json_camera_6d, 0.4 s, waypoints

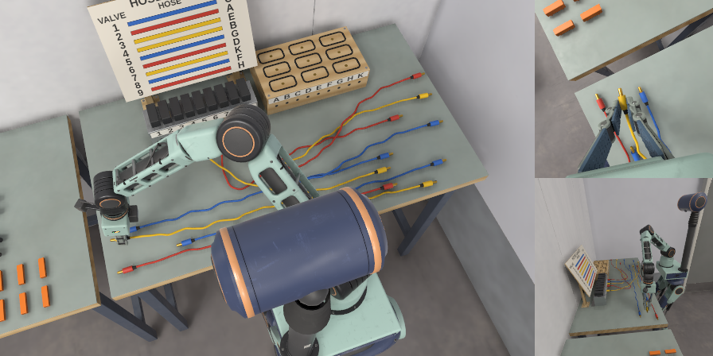R -394 160 1291, -16 48 86, -14 -88 46, 14. Base. Camera 1295, -3 -45 -89
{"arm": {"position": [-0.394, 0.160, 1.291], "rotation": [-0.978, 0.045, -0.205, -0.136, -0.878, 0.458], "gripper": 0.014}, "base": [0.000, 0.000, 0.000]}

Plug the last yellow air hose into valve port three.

{"arm": {"position": [-0.357, 0.068, 1.262], "rotation": [-0.953, -0.301, -0.022, 0.262, -0.861, 0.437], "gripper": 0.000}, "base": [0.000, 0.000, 0.000]}
